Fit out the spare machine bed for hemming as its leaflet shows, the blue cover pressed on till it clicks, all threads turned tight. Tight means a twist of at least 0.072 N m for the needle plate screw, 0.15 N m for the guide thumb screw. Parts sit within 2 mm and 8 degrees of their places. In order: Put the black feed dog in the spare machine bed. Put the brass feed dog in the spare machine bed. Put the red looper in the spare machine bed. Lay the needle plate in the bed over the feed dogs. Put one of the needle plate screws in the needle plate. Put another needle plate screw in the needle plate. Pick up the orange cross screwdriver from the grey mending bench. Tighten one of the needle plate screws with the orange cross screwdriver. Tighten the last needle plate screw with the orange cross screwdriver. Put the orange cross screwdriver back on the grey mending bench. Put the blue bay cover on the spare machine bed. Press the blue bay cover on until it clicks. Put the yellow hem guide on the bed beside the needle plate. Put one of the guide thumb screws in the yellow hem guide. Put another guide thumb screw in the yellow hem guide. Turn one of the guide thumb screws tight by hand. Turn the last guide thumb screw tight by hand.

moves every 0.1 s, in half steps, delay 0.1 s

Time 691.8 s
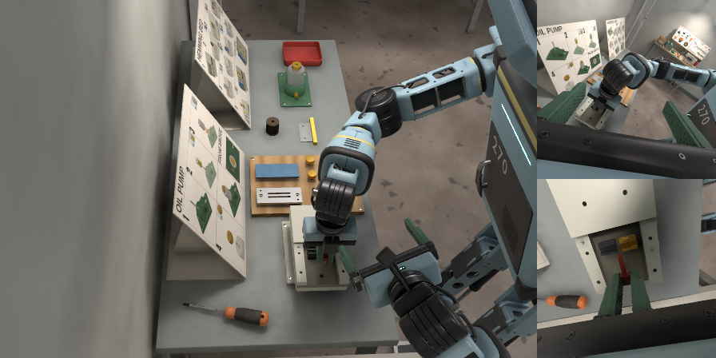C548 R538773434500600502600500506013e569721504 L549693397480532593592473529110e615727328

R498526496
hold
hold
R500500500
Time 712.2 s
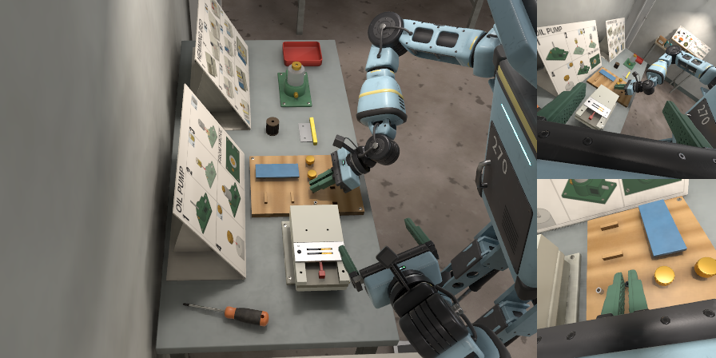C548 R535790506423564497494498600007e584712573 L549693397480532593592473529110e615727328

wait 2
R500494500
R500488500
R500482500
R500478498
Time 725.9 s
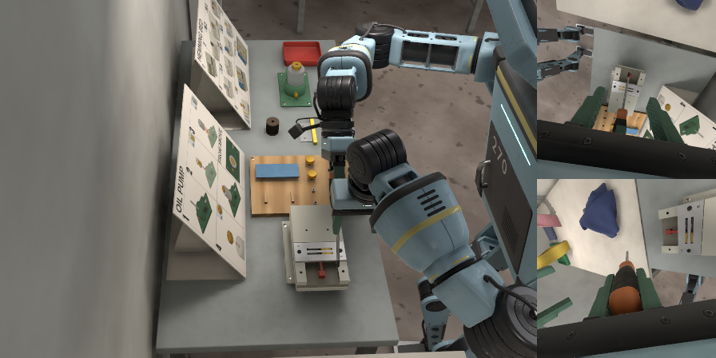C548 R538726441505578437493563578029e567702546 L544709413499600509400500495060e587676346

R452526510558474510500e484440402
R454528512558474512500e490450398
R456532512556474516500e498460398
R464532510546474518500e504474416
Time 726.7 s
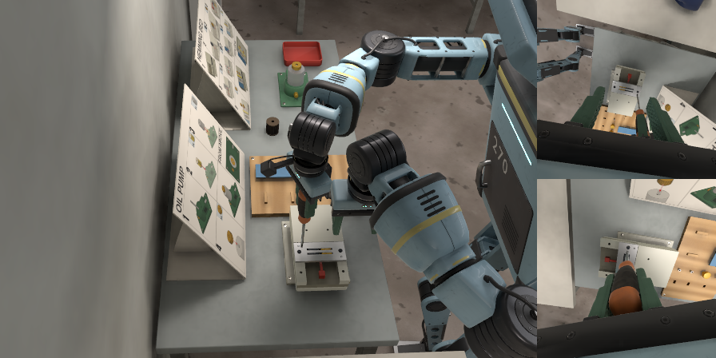C548 R524738445501600500456500590029e564686511 L544710413499600509400500495060e587676346

hold
hold
R496500498
R492504498
R494520500
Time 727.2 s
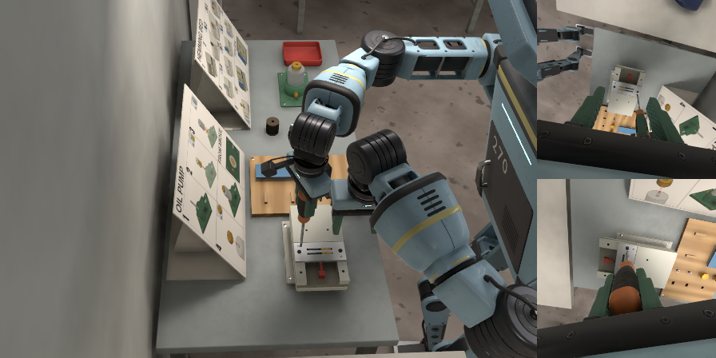C548 R524737445500600500455500590029e564686511 L544709413499600509400500495060e587676346

R498536500500508500500
R500528502500548500500
R500508502500592500500e498500504
R500506504500612500500e498496506
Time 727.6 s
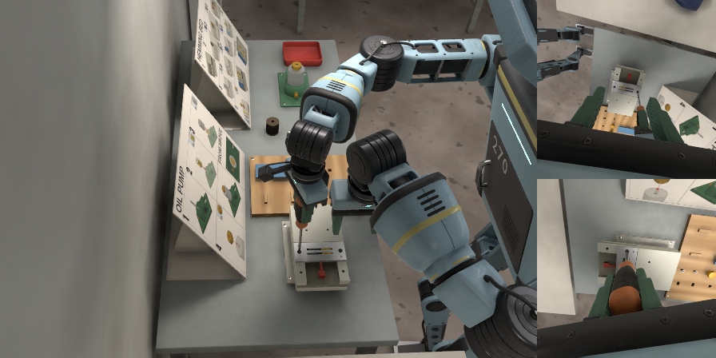C548 R523742445500600500469500595029e564689511 L544709413499600509400500495060e587676346

R498506504500614498500
R498504504500616498500
R500504504500616498500e500498504
R502504504500616500500
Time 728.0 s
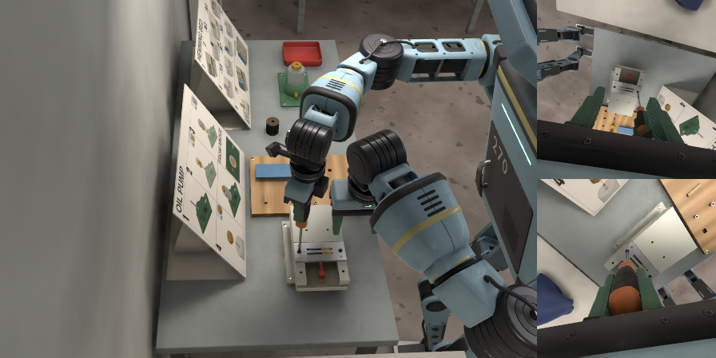C548 R523742446500600500552500586029e563689512 L544709413499600509400500495060e587676346

R504504502500616500500
R502504502500614498500e498498502
R502504500500616498500
R502504500500614498500
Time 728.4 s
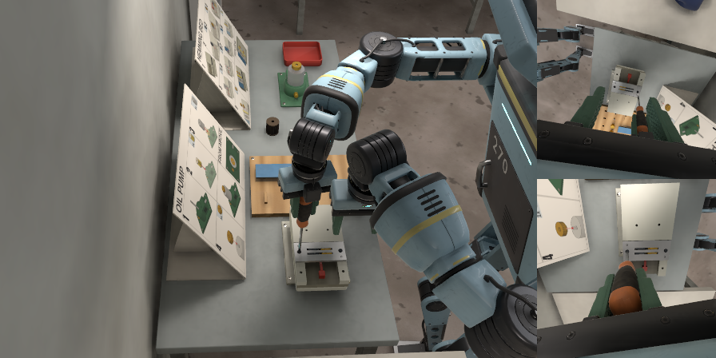C548 R524742446500600500599500516029e563688513 L544709413499600509400500495060e587676346

R502504500500616498500e500496502
R502504498500616498500
R504504498500616500500
R504504496500614500500e500496502
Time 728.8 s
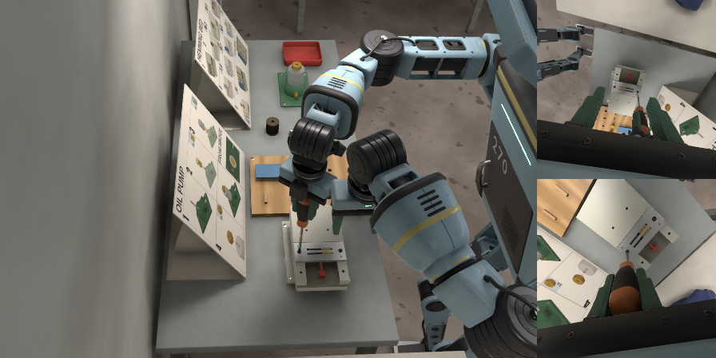C548 R524742446500600500576500435029e563687513 L544709413499600509400500495060e587676346

R500504498498616498500
R500504498498616498500
R502504494500616500500e502496498
R502504496500616500500
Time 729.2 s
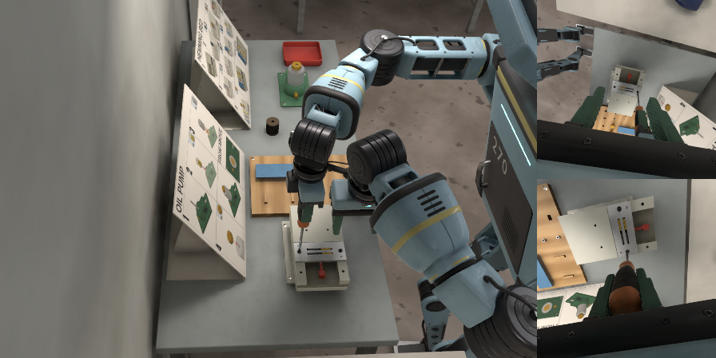C548 R525742446500600500499500400029e563687513 L544709413499600509400500495060e587676346

R496504496500614498500
R496506498498614498500e500496496
R498506496500606500500
R498506498500568500500
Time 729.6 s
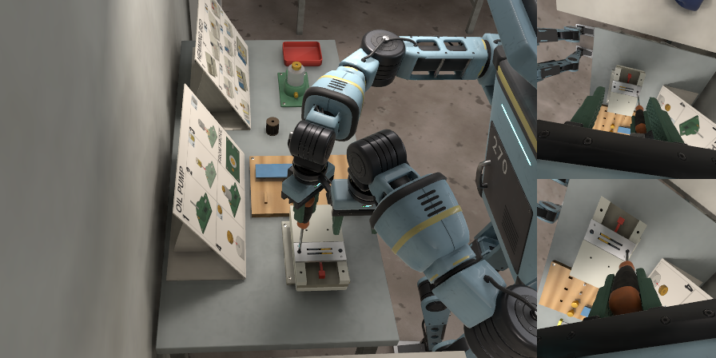C548 R524742445501600500423501436029e564686512 L544709412499600509400500495060e587676346

hold
hold
R502506498500500502500
hold
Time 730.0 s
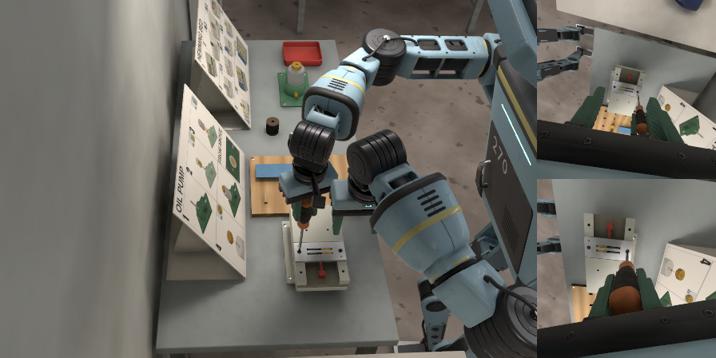C548 R524742445501600500408501462029e564685511 L544709413499600509400500495060e587676346

hold
R498494500
R500486496502492500500
R500486498502452500500
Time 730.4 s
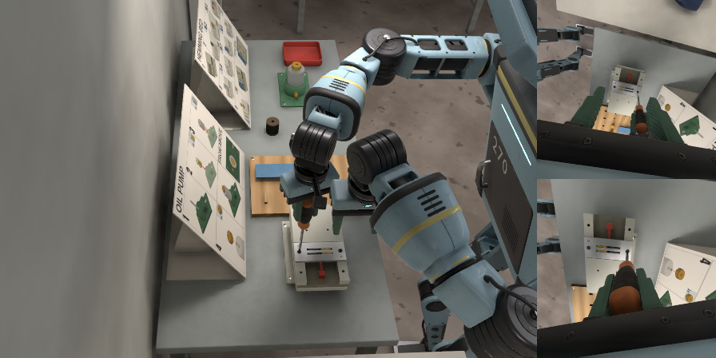C548 R525742445500600501408500462029e564685511 L544710413499600509400500495060e587676346

R502494502500408500500e500498498
R500500504500390498500
R502498504500386500500
R502502504500386500500e496502504
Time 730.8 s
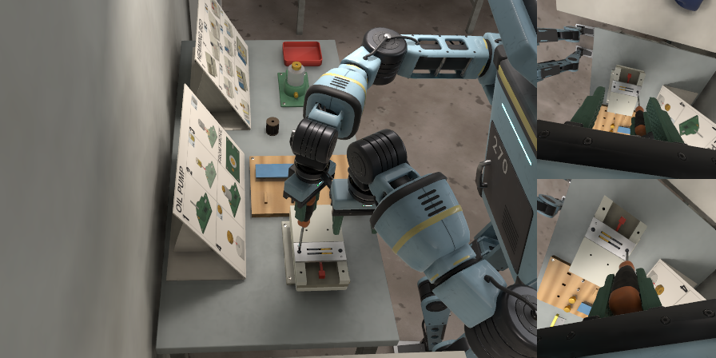C548 R525740445500600501443501418029e564684511 L544709413499600509400499495060e587676346

R498500504500386500500
R500500502502384500500
R500498500502386500500e500502498
R496500502500386498500
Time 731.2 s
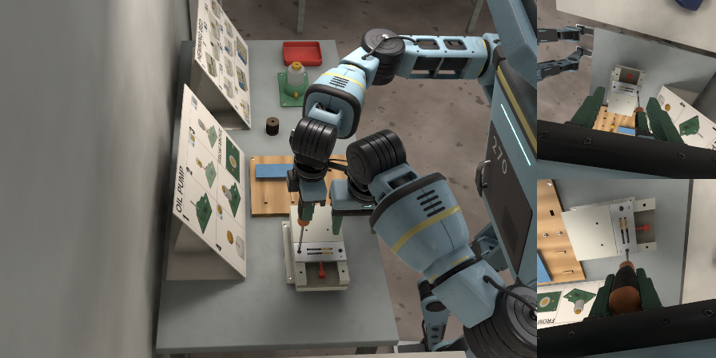C548 R525740445499600501526502403029e564686512 L544709413499600509400500495060e587676346

R494500502500386498500
R496500502500386500500e500500500 L500500500
R496500500500386500500
R496500500500384500500
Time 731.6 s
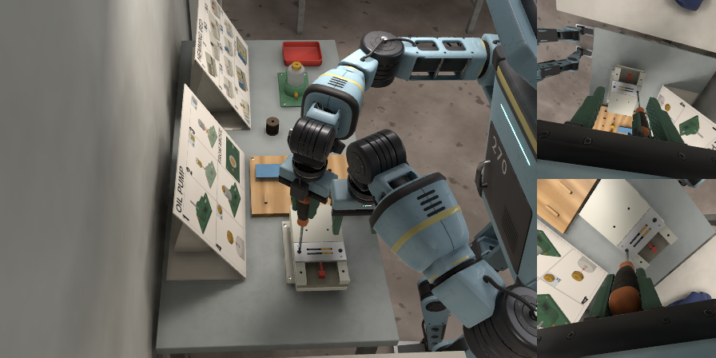C548 R524740446500600501590500457029e563686512 L544709413499600509400500495060e587676346

R498502500500386500500e500502498
R496500498500384500500
R498498498500386500500
R500500498500386500500e500500496
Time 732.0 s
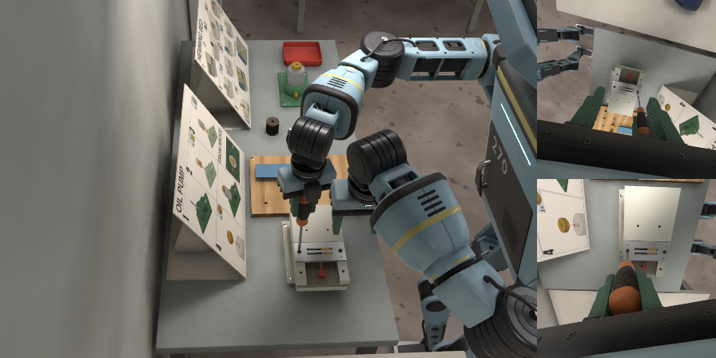C548 R523740446500600501591499542029e564687511 L544709412499600509400500495060e587676346

R498500496500386500500
R498500496500386500500
R502502496500384500500e500502498
R502500496500384500500
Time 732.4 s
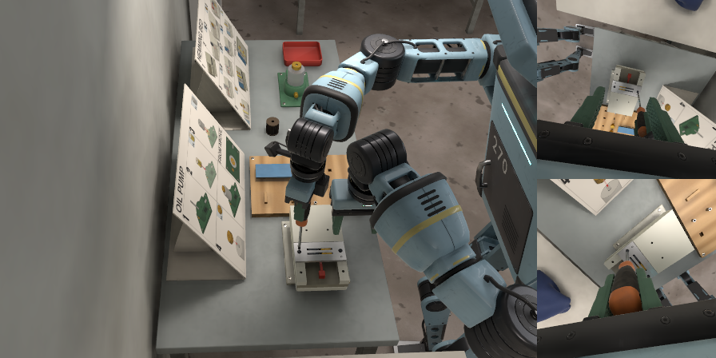C548 R523740445500600502528498596029e564688510 L544709412499600509400500495060e587676346

R502498496500394500500
R502500498500434500500
R500500500500478500500
hold
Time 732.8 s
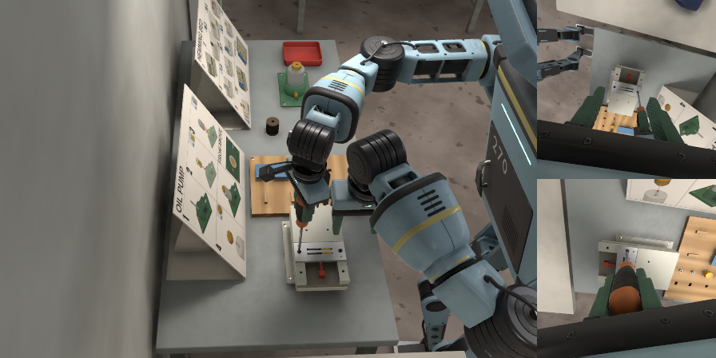C548 R523740444500600501458498591029e564688510 L544709412499600509400500495060e587676346

hold
R502508500500500500500
R500516500500506500500
R498514502500548500500e500500502
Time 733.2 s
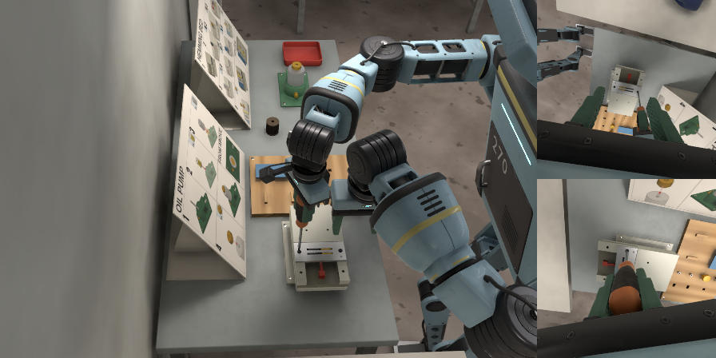C548 R523741444500600501456499590029e564689510 L544709412499600509400500495060e587676346

R496506502500592500500e500494502
R496504504500612500500
R500504504500614502500
R502504504500616502500
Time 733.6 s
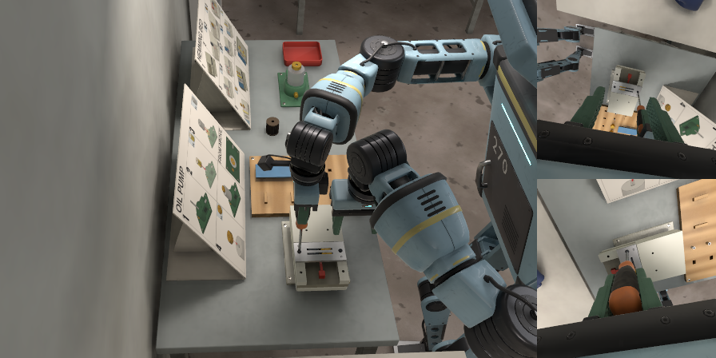C548 R523742445500600501511499599029e564689510 L544710413499600509400500495060e587676346

R500504504500616500500e500496506
R500504504500616500500
R502504504500616500500
R502504504500614500500e500498508
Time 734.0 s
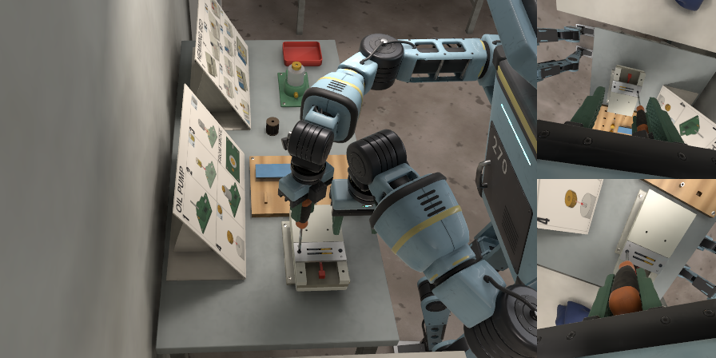C548 R523742446500600501583499555029e563688511 L544709413499600509400500495060e587676346

R504504502500616500500
R504504502500616500500
R504504502500616500500e500498502
R504504500500616500500
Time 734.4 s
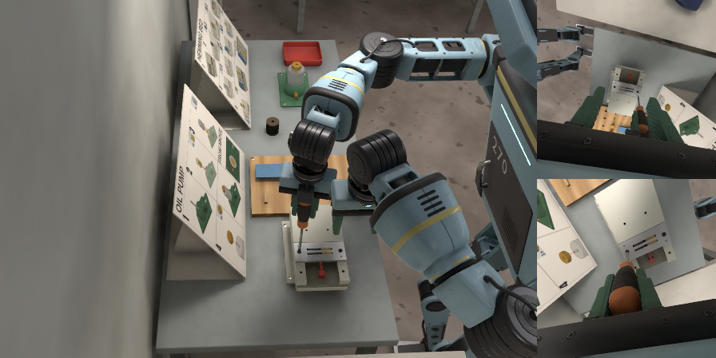C548 R524743446499600501596501473029e563688512 L544709412499600509400500495060e587676346

R506504498500616500500
R504504498500616500500e500498498
R504504496500614500500
R500504496500616498500
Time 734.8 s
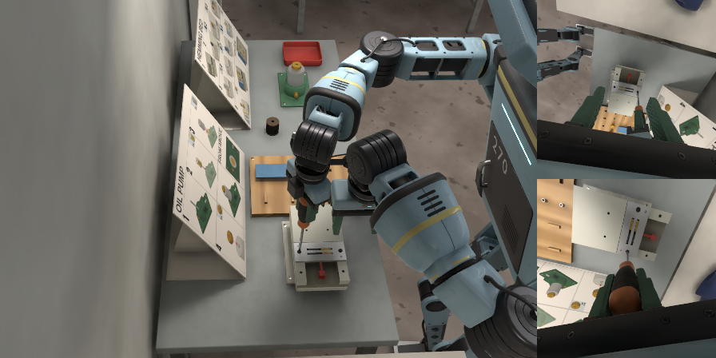C548 R525743446499600501541502409029e564687513 L544709412499600509400500495060e587676346

R500504496500614498500e500496494
R502504496500614500500
R500504496500614500500
R498504496500616500500e502498494
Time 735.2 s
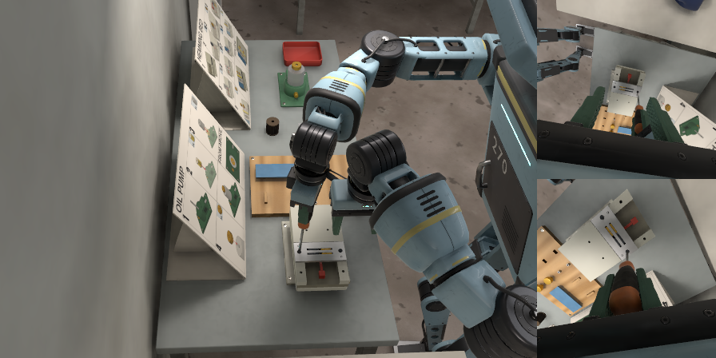C548 R525743445500600502457501410029e564686511 L544710413499600509400500495060e587676346

R498506496500608500500
R498506498500566500500
R500504502498522500500
R500504502498504500500
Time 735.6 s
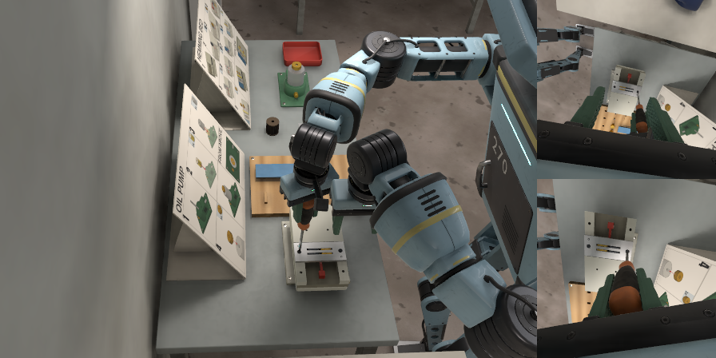C548 R525743444500600502408501460029e564686510 L544709412499600509400500495060e587676346

R502504498500500500500
hold
hold
R500494500
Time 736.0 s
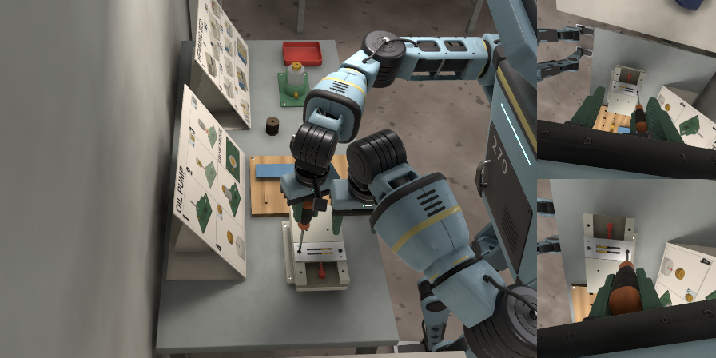C548 R525743444499600502407500462029e564686510 L544709413499600509400500495060e587676346

R498486502498490498500
R500486500500450498500
R504494504500410500500e500496502
R504500502500390500500
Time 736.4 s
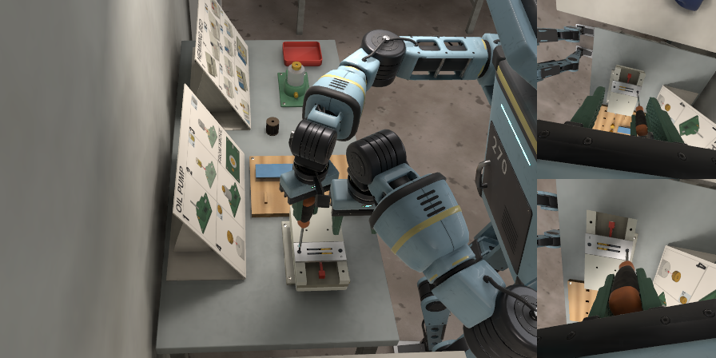C548 R525741444500600502415501448029e564685510 L544709413499600509400500495060e587676346

R500500504500388500500
R498502506500384498500e498504504
R500498506500386500500
R500498504500384500500
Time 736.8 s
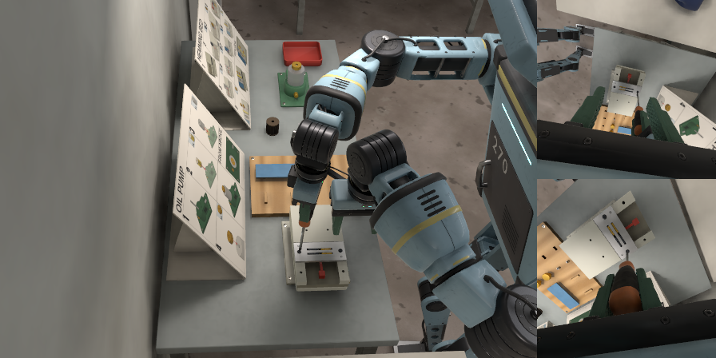C548 R525741445500600501482501402029e564686512 L544709412499600509400500495060e587676346

R500500502502384500500e500502500
R496500502502388500500
R496500502500386500500
R494500502500386498500e500500500
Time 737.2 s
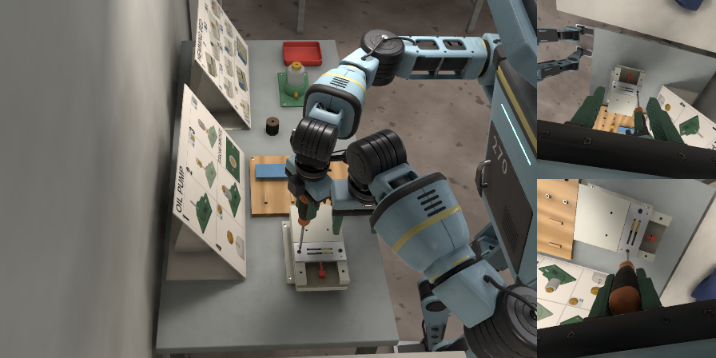C548 R525741446499600502564502423029e564687512 L544709413499600509400500495060e587676346

R496500502500384500500
R496500500500386500500
R496500500500384500500e500500494
R496500498500386500500
